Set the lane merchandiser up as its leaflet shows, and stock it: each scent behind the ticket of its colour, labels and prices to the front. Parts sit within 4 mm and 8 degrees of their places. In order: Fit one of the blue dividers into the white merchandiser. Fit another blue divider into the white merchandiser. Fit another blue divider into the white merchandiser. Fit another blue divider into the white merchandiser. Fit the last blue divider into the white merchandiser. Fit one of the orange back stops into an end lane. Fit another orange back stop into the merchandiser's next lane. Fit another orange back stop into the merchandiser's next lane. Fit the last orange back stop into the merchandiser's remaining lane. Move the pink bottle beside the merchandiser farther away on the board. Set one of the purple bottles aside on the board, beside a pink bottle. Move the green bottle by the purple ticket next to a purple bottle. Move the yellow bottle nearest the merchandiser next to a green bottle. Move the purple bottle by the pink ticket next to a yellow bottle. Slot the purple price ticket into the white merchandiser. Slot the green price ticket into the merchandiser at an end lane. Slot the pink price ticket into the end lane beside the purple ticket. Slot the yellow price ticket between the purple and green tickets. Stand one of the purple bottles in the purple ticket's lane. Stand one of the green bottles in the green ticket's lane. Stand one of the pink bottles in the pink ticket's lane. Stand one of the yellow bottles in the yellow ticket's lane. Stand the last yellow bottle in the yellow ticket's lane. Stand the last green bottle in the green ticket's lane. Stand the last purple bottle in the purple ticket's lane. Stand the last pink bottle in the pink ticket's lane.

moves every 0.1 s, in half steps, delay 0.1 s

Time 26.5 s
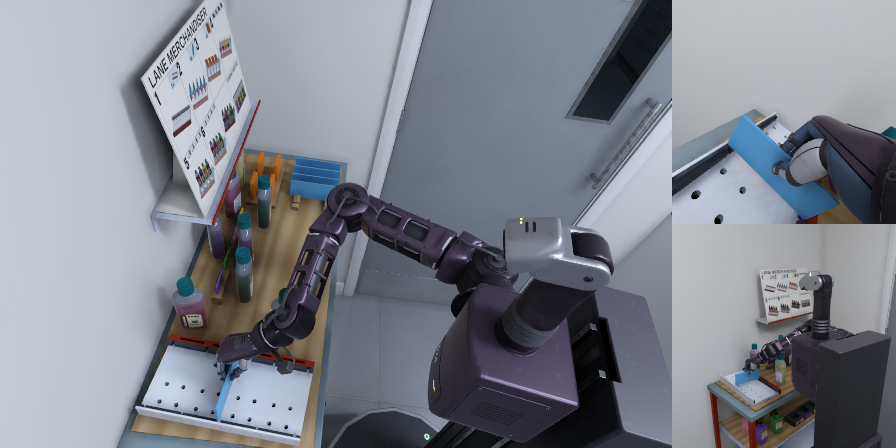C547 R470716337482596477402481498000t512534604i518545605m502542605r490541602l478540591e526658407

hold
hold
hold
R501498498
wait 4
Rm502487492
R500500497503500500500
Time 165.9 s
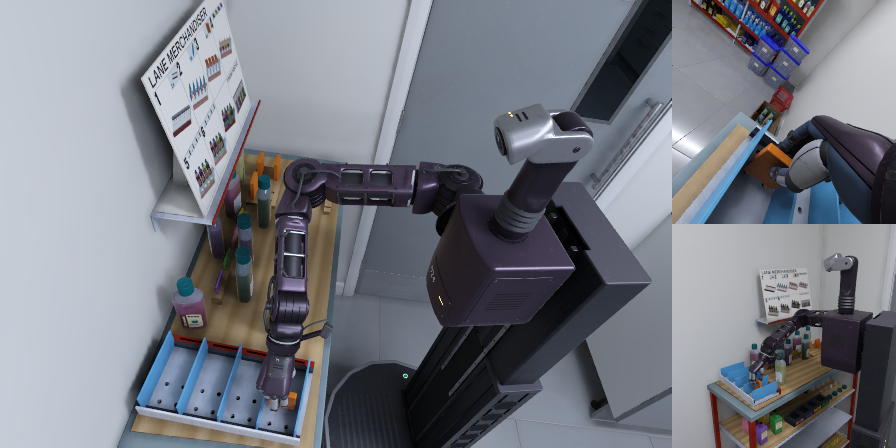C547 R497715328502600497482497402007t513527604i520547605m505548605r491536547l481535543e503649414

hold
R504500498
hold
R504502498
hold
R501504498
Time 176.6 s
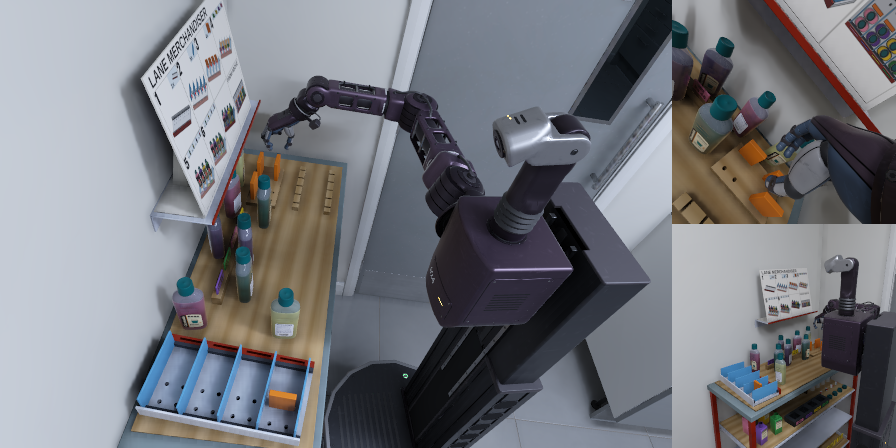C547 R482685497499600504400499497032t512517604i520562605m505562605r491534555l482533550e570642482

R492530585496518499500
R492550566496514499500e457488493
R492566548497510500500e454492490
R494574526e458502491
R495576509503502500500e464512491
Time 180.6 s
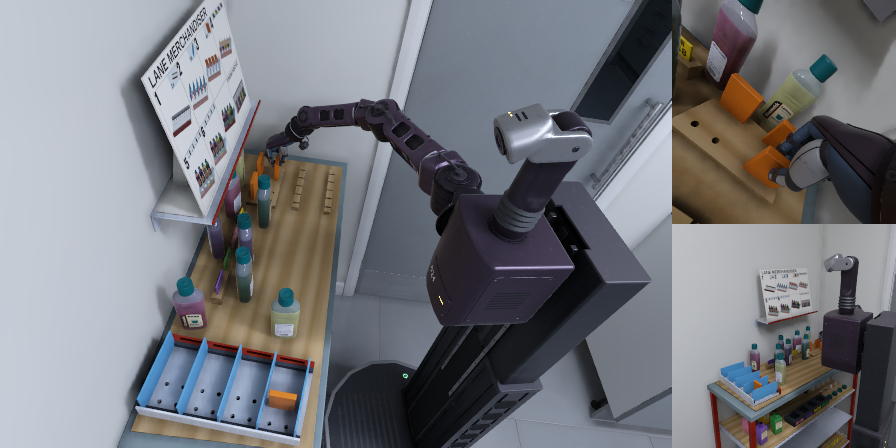C547 R479718514500600500400500508008t512526605i520546606m505547605r491534554l482533549e551647477

R503494497i498491496r500500498l501500498
R501490496r500500498
R501484496r500500498l500500498
R501480496
R501480496t502514496r500500498l500500498
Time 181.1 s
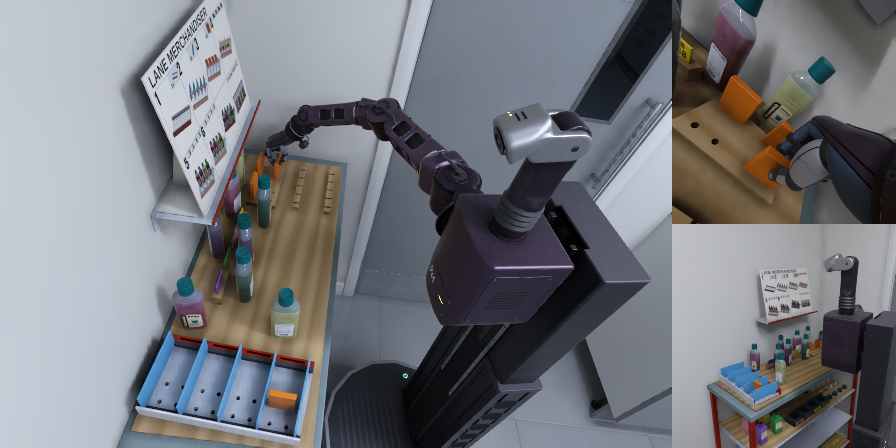C547 R479716514500600500400500508007t512526605i521546606m506547605r491534551l483533546e553646478

R501476496
R501466496
R501450496r500501498l500501499
R501436496
R505424494
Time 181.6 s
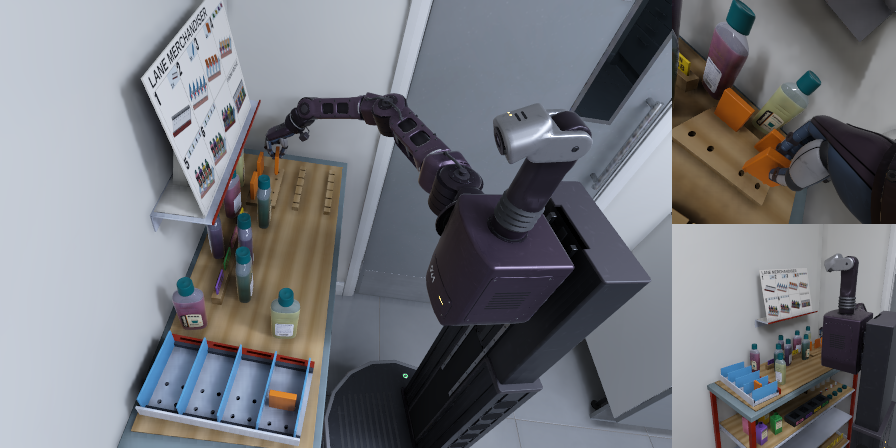C547 R479707514500600501400500508007t512526605i521545606m506547605r492534549l482533544e557642480

R510412488
R519410480
R527414470500498500500t503514496r500501499l500501499
R530422455500494500500
R527432436498490499500
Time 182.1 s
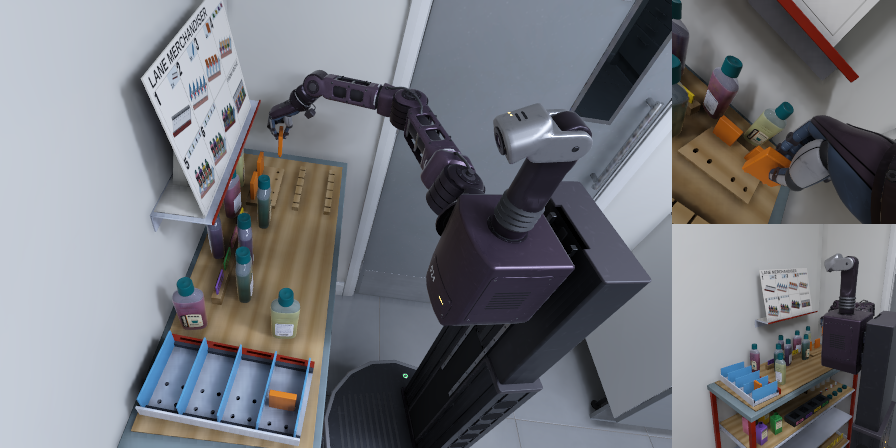C547 R484685509499600501400499508007t512526605i521545606m506547605r492535548l482534543e569641482

R518446422500488497500e530512504
R507460410498484499500
R499472403498482499500
R498478399498482499500
R496482398498482499500
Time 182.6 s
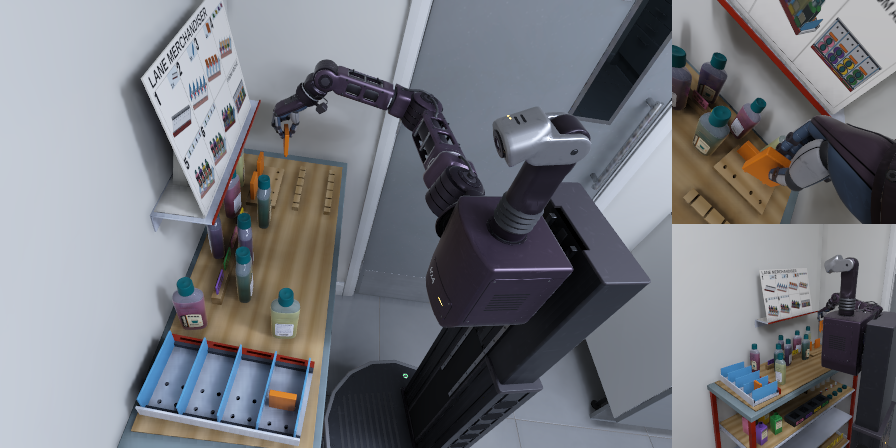C547 R487673488500600501400500495007t512526605i521545606m506547605r492536547l482535543e575642483

R493482398498480499500
R495482397498480499500t504514496r500501499
R497484397498482499500
R497484397498480499500
R496486398498480499500
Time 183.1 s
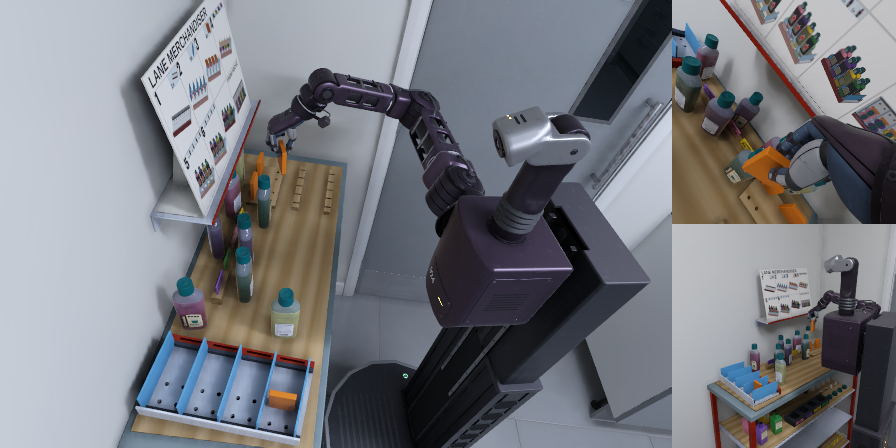C547 R486668461500600501402500479007t513526605i521545606m506547605r492536547l482535543e570640482

R495488402499480502500
R497492404499478502500
R498492405498476499500e462480492
R499492403498476499500
R498494402500476500500
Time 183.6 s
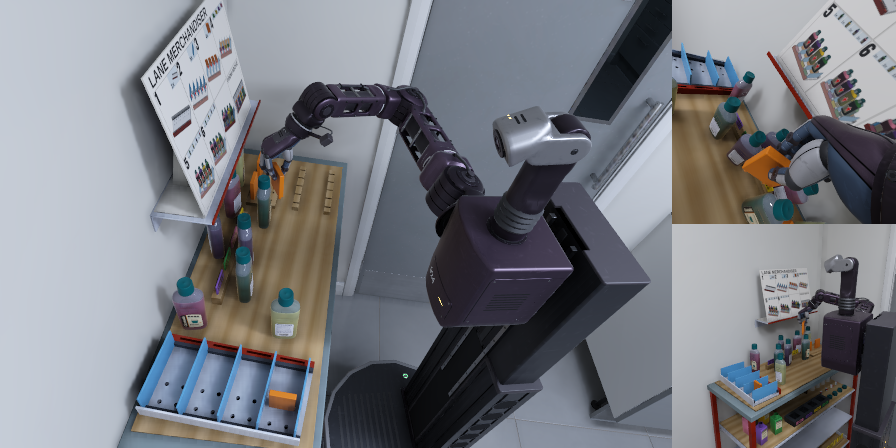C547 R485665436500600501409500459007t513526605i521545606m506547605r492536547l482535543e559636480

R498498402500476500500
R497498404500474500500e448470478
R495500402500474500500e445466473
R495498402499474502500e442472467
R498500402498474499500
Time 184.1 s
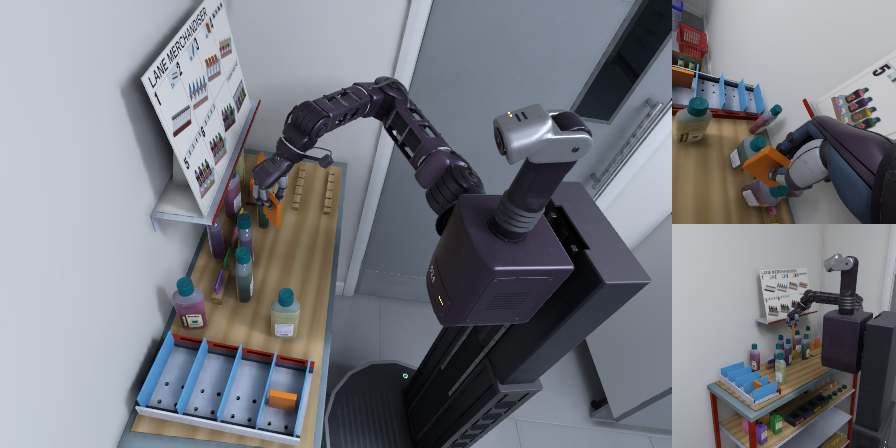C547 R484665410500600501421500439007t513526605i521545606m506547605r492536547l482535543e543629473

R499498401498474499500i497491497m499496499
R498498399499472502500
R495498400499472502500
R495502402500474500500e439484442
R498504399500474500500e441484436
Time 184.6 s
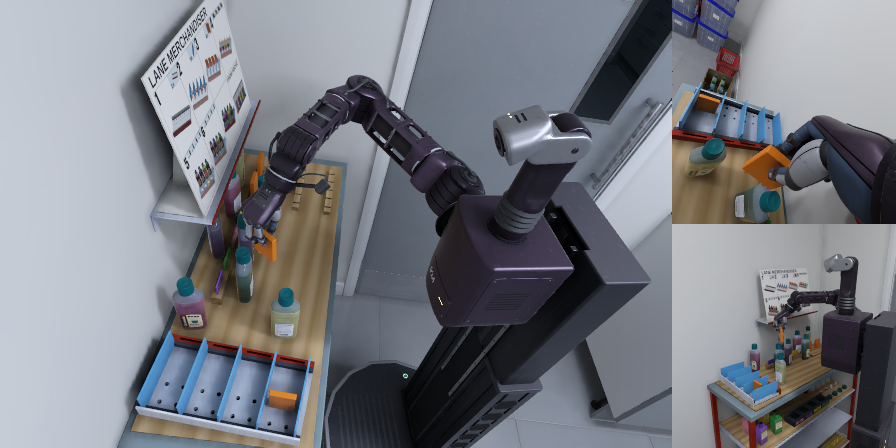C547 R482665384500600501438500421007t513527605i520546606m505547606r492536547l482535543e525624459

R499506398499474502500e445490431
R498510399499474502500
R497516404499474502500
R495524405499476502500
R497534407500476500500
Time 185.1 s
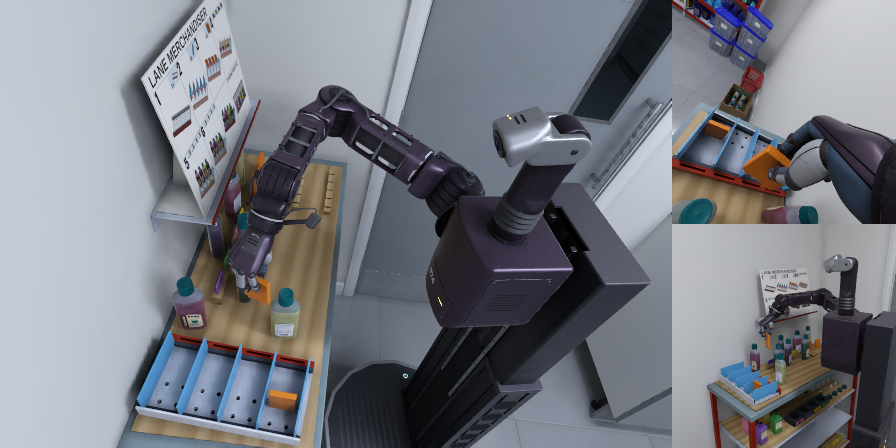C547 R481668357499600501459500409007t513527605i519546606m505547606r492536547l482535543e511625439

R497544409500476500500t502514495m500497498e463524423
R496552414499478502500e469530425
R496560424499482502500e475538430
R497570438499484502500e482546441
R499578455499488502500
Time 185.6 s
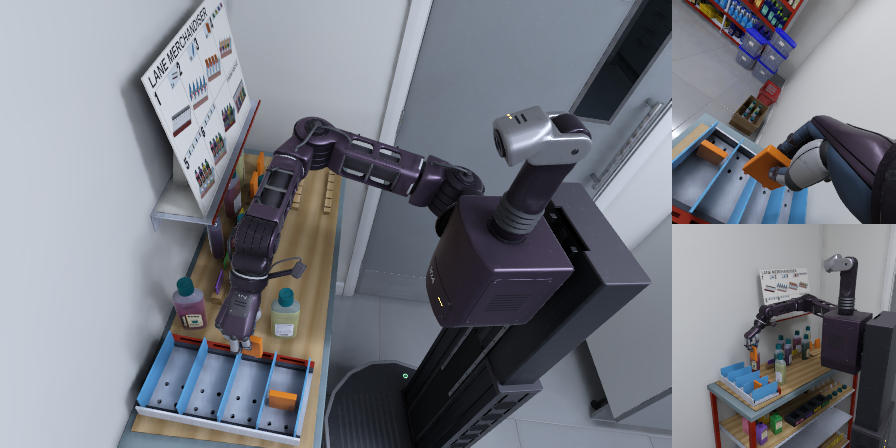C547 R480682335500600500478500402007t513527605i519546606m505547605r492536547l482535543e503634419

R499580476499494502500t502513496
R500576490
R503566497
R501554498500500500500
R501542498
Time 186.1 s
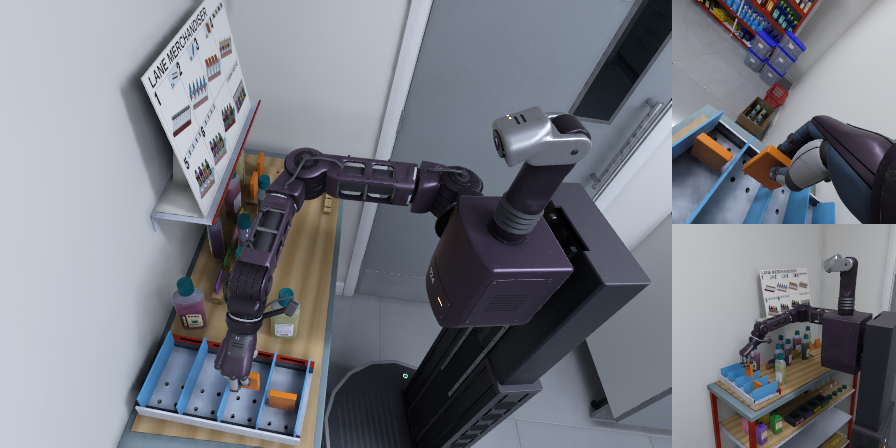C547 R479702330500600500482500402007t513527605i519546606m505547605r492536547l482535543e502646415

R501534498e501514496
R503532500
R503526500
R503520500
R503514500
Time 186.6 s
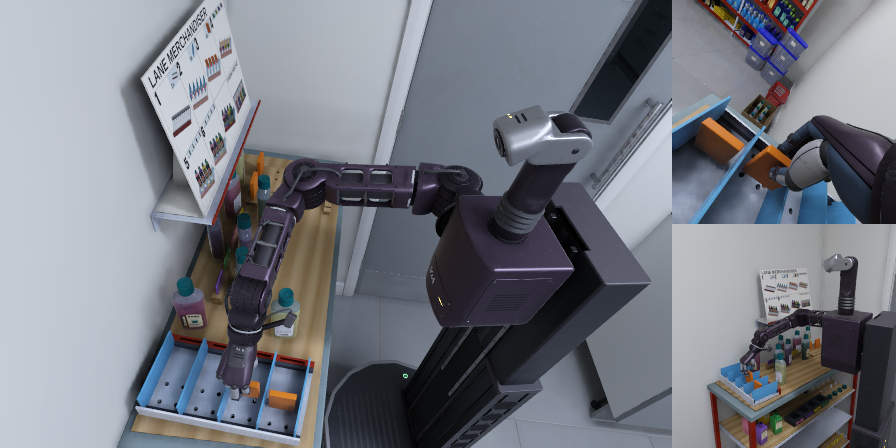C547 R479710330500600500482500402007t513527605i519546606m505547605r492536547l482535543e503650414

Rt501512496i498490496
hold
R501498498
hold
hold
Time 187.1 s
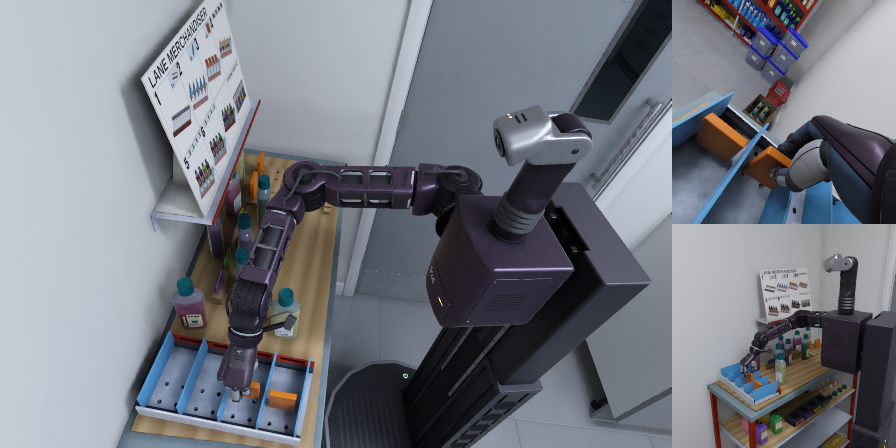C547 R479712330500600500482500402007t512527604i519545606m505547605r492536547l482535543e503650414

R503500500
R503502500497502500500
R502502501494504501500
R502502501493504502500
R503504503493506502500
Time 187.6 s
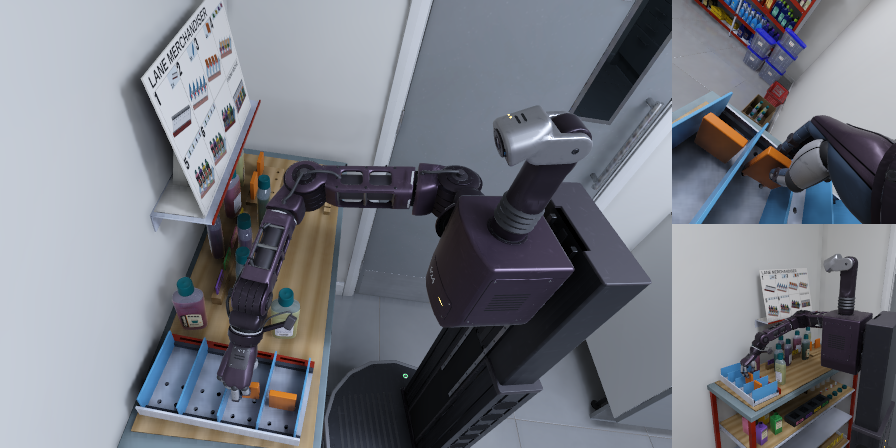C547 R479712331499600497480497402007t512526604i519545606m505547605r492536547l482535543e503651415

R503506503493506502500
R502504501493506502500
R502504501494504501500
R502506501
Rt504513496
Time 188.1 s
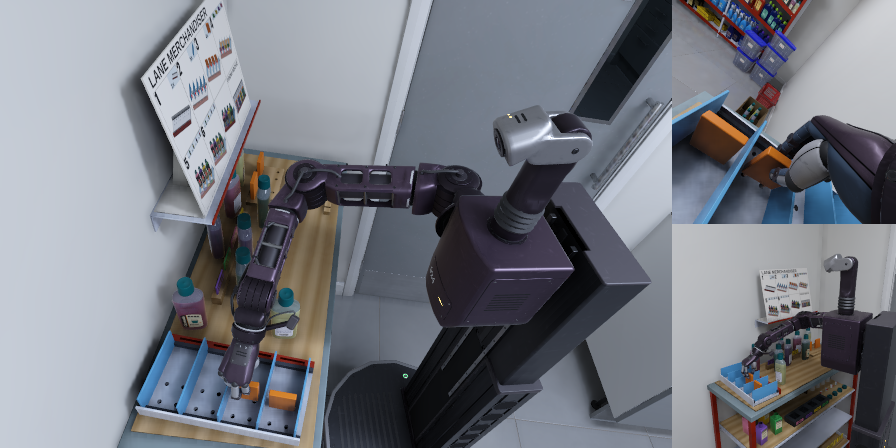C547 R479714331498600491476491403007t512526604i519545606m505547605r492536547l482535543e504653418

R501502498
hold
hold
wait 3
R504500498
hold
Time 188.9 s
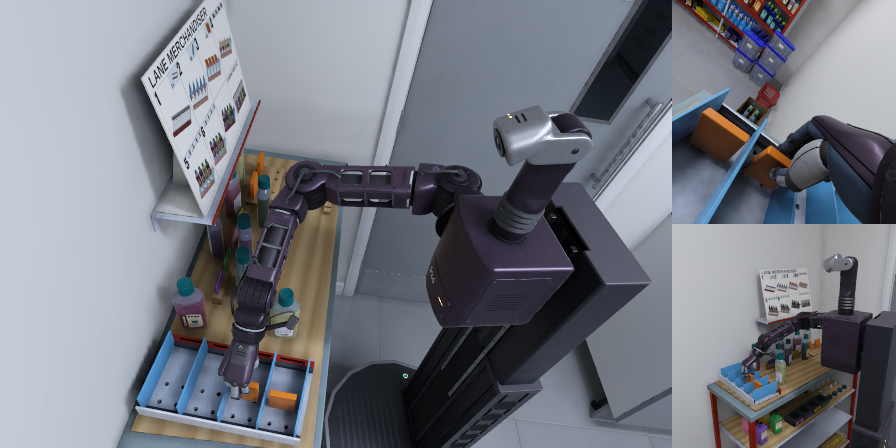C547 R479714332498600491476491403007t512526604i519545606m505547605r492536547l482535543e504653418

R503500500
hold
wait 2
R504500495500502500500
Rt502512496
R503500497
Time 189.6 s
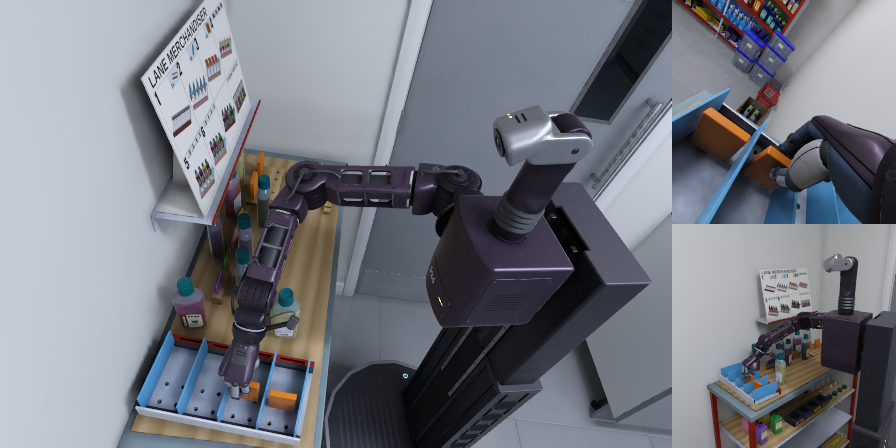C547 R479715331498600491475491403007t512526604i519545606m505547605r492536547l482535543e504654418

R501502498
hold
R501502498
R503504500
hold
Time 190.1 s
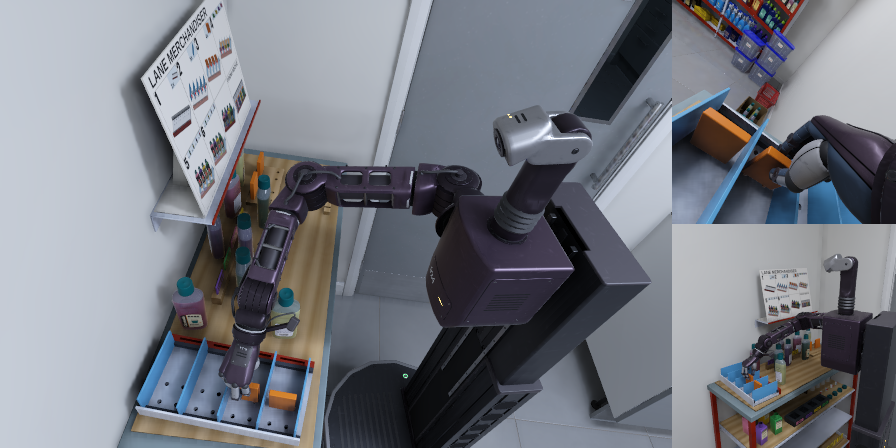C547 R479715331498600491475491404007t512526604i519545606m505547605r492536547l482535543e504654418

hold
R503498497
hold
hold
R501500498
